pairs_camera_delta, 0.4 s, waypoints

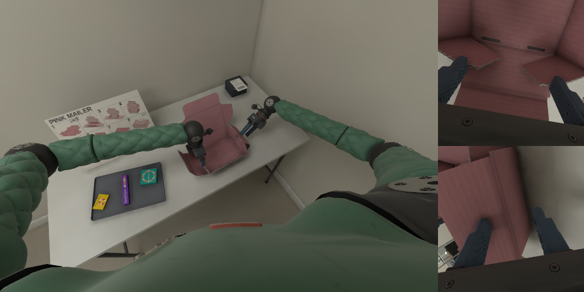R 144 -69 983, -61 67 42, 61 7 79, 52. L -105 48 896, 0 51 86, 48 75 -45, 102. Base. Camera 880, 0 -53 -85

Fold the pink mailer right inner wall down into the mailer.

R: position x=-36 y=+15 z=-15 rotation rx=-0.1 ry=+0.0 rz=-0.1 | L: position x=+0 y=+5 z=+6 rotation rx=-0.1 ry=+0.0 rz=+0.0 grip=+1 | base forward=+0 left=+0 turn_left=+0.0
